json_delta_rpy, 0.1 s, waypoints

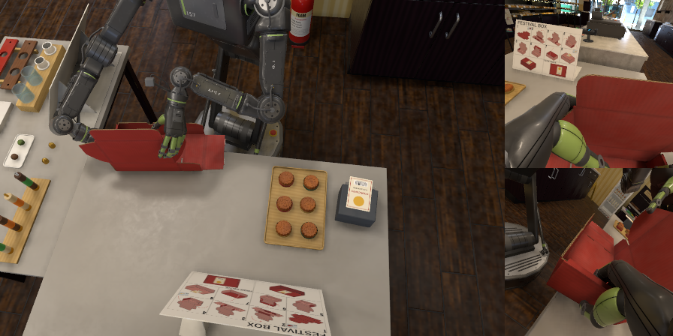R 522 -202 807, -4 10 -99, -38 92 11, 12, tips 16 37 122, 20 63 124, 4 64 124, -12 67 121, -27 65 109. L 504 10 973, 46 -47 -75, -71 -71 2, 93, tips 15 7 124, 21 -100 126, 4 -101 125, -12 -102 122, -27 -99 105. Base. Camera 916 570 2011, -38 -21 -90, -40 91 -4

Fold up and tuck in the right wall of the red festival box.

{"right": {"position": {"x": -0.4, "y": 0.0, "z": -3.4}, "rotation": {"roll": -2.4, "pitch": -0.9, "yaw": -0.3}, "grip": 0.00, "thumb": {"thumb_x": 2.0, "thumb_y": 20.0, "thumb_z": -8.4}, "index": {"index_x": 0.1, "index_y": -13.4, "index_z": -4.2}, "middle": {"middle_x": 0.0, "middle_y": -7.0, "middle_z": -2.3}, "ring": {"ring_x": 0.0, "ring_y": -0.8, "ring_z": 0.0}, "little": {"little_x": -0.2, "little_y": -0.2, "little_z": 0.3}}, "left": {"position": {"x": 0.3, "y": -0.5, "z": -0.3}, "rotation": {"roll": -0.4, "pitch": 0.4, "yaw": -0.5}, "thumb": {"thumb_x": 0.1, "thumb_y": 0.2, "thumb_z": 0.1}, "index": {"index_x": -0.5, "index_y": -0.5, "index_z": 0.0}, "middle": {"middle_x": 0.0, "middle_y": -0.6, "middle_z": 0.0}, "ring": {"ring_x": 0.0, "ring_y": 0.2, "ring_z": 0.0}, "little": {"little_x": -0.4, "little_y": -1.3, "little_z": -0.8}}, "base": {"forward": -0.2, "left": -0.1, "turn_left": 0.0}}
